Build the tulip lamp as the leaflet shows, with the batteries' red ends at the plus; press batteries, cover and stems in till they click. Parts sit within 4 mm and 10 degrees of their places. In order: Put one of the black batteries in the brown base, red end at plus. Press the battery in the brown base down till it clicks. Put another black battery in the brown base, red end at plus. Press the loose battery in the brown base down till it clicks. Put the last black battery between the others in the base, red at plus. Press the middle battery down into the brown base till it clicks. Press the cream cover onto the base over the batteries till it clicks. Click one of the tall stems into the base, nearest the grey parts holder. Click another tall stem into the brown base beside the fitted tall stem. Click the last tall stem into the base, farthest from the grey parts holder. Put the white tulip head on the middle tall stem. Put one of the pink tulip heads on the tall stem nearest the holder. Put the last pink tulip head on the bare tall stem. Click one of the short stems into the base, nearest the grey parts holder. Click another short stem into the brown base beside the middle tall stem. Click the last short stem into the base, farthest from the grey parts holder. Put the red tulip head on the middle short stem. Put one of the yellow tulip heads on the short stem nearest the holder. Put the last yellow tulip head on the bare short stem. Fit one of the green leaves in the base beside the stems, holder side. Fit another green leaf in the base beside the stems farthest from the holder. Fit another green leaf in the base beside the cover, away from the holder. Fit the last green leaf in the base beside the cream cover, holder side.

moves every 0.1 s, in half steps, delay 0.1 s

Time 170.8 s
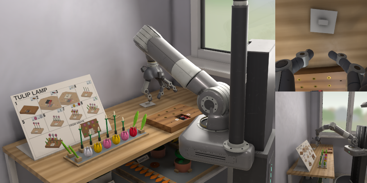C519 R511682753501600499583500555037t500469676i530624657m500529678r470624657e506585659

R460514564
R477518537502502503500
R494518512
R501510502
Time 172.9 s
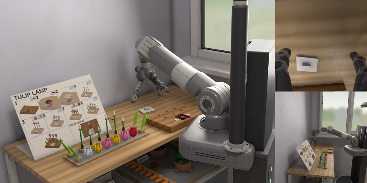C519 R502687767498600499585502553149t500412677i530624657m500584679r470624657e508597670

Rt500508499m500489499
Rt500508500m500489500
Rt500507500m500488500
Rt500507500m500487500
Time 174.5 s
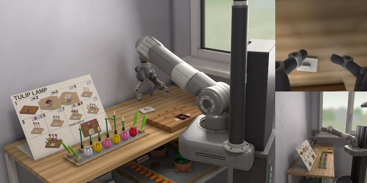C519 R502687767498600499585502553051t500457669i530624657m500532660r470624657e508597670

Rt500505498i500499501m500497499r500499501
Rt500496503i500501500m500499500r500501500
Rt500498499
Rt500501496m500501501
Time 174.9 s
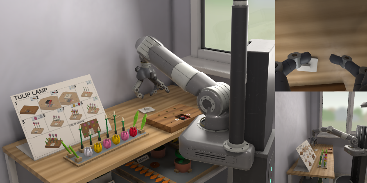C519 R502687767498600499585502553042t500464662i530624657m500530660r470624657e508597670

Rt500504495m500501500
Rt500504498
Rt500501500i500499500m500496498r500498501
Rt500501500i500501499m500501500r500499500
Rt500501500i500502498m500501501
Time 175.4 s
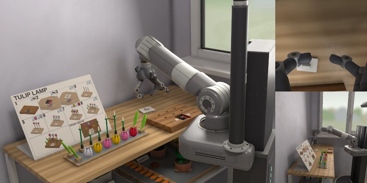C519 R502687767498600499585502553040t500466658i530622660m500529659r470624658e508597670

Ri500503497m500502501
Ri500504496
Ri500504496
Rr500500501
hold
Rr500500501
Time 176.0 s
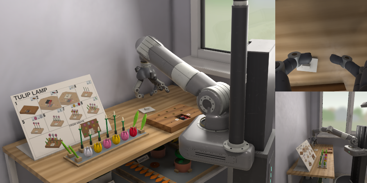C519 R502687767498600499585502553041t500467658i530621660m500530660r470625656e508597670

R502498496500502500500t500505500i500503497m500496500
R512492479500512500500t500512500m500489500
R522484459500522500500t500503499m500497499
R529482444500530500500t500501500i500504496m500498500e476464451
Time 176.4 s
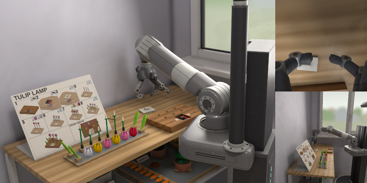C519 R504686763498600500588502547029t500473658i530620661m500525660r470623658e506593666

R535490437499536498500t500501500m500495500
R537496433499538498500m500495500
R537496433499536498500t500504500m500495500
R537496433499536498500t500505499
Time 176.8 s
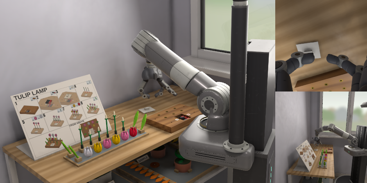C519 R512684749498600500598502521024t500474658i530620661m500521660r470623659e501585654

R537498433499538498500
R537498433499538498500t500500499m500498499
R537498433497536500500t500502498i500502498m500493497r500499501e481488454
R536498434497536500500t500499500i500505496m500498500r500502498e482492456
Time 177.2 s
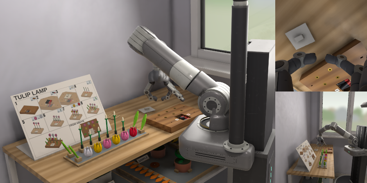C519 R519683736498600501600502496019t500477658i530620661m500519660r470623659e499581645

R536500434498538497500t500503499i500503498m500496498r500499500e485490456
R537498433498538497500t500502501m500504502r500502498e485490456
R537498433499536498500i500504497r500504496e488492457
R536498434497536500500r500503497e489494458
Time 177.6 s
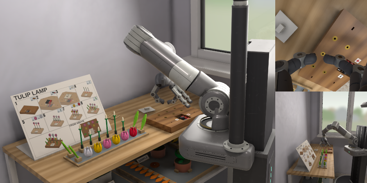C519 R528683721499600501594501467014t500478657i530622660m500515658r470620661e496578635

R537498433497536500500r500505496e489498461
R539500434499536498500r500503497
R537502436499536498500r500503497
R534508438497534500500r500505496
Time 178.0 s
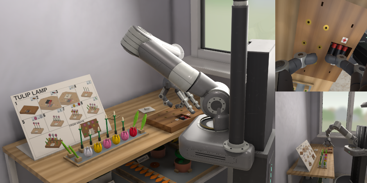C519 R537683704499600501579501439017t500479658i530624658m500519660r470621660e492578623

R529516449497530500500r500503497
R517522470499518498500
R506522491r500505496
R500512500r500505496
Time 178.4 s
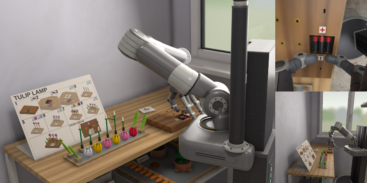C519 R542686695499600501567501425017t500479658i530624658m500519660r470620661e490580620

hold
hold
R500510500
R498522501
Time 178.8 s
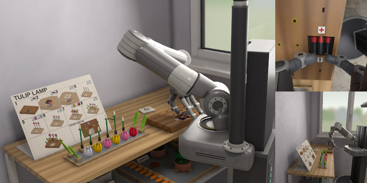C519 R542687695500600500567500426017t500479658i530624658m500519660r470625657e490581621

R498524501
R500520500
R500514500
R499510498
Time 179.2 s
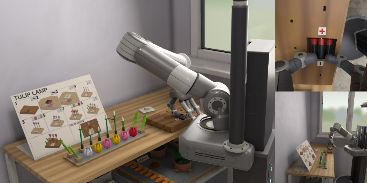C519 R542692695500600500567500426017t500479658i530624658m500519660r470625657e489583623

hold
hold
Rt500504500m500496500
Rt500505500m500495500
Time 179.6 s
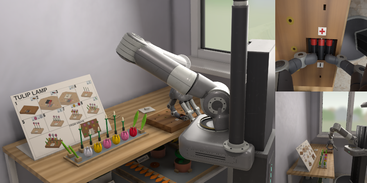C519 R542693695500600500567500426015t500480658i530624658m500518660r470625657e488583623

Rm500495500
Rt500504500m500495500
Rt500498500m500495500
Rt500500499m500498499r500499501
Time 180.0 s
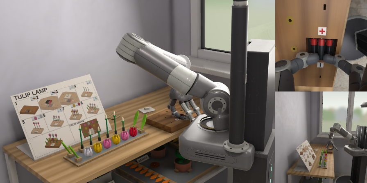C519 R542693695500600500567500426007t500483658i530624658m500514660r470625657e488583623

Rt500502498i500498501m500496497r500497503
Rt500504498i500493506m500495496r500493506
Ri500491508r500491507
Rt500504498i500492506m500493497r500492507
